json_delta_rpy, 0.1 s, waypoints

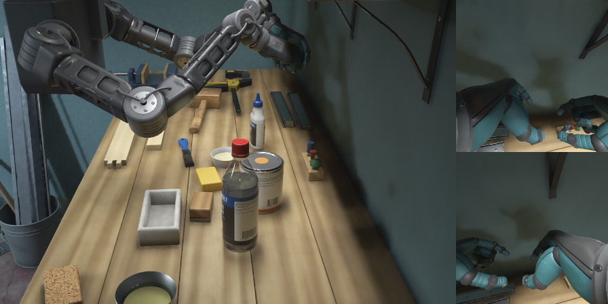R 682 -36 245, 22 60 -77, 94 -34 0, 22, tips 15 21 125, 15 72 126, 6 44 74, -10 41 66. L 697 31 244, 5 -72 -69, -98 -16 8, 41, tips 15 -8 124, 16 -85 125, 6 -43 74, -10 -40 66. Camera 602 -1389 633, -7 89 -44, 100 7 -1

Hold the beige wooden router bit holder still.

{"right": {"position": {"x": -7.0, "y": -68.7, "z": 0.0}, "rotation": {"roll": 0.0, "pitch": 0.0, "yaw": -5.3}, "grip": 0.22, "thumb": {"thumb_x": 0.2, "thumb_y": 0.1, "thumb_z": 0.0}, "index": {"index_x": -0.3, "index_y": 0.0, "index_z": 0.3}, "middle": {"middle_x": 0.0, "middle_y": 0.0, "middle_z": 0.1}, "ring": {"ring_x": 0.0, "ring_y": 0.0, "ring_z": 0.1}}, "left": {"position": {"x": -0.8, "y": -70.3, "z": 0.0}, "rotation": {"roll": 0.0, "pitch": 0.0, "yaw": -5.3}, "grip": 0.43, "thumb": {"thumb_x": 0.0, "thumb_y": -0.2, "thumb_z": 0.0}, "index": {"index_x": 0.0, "index_y": -0.2, "index_z": 0.0}, "middle": {"middle_x": 0.0, "middle_y": 0.0, "middle_z": -0.6}, "ring": {"ring_x": 0.0, "ring_y": -0.3, "ring_z": -0.6}}}
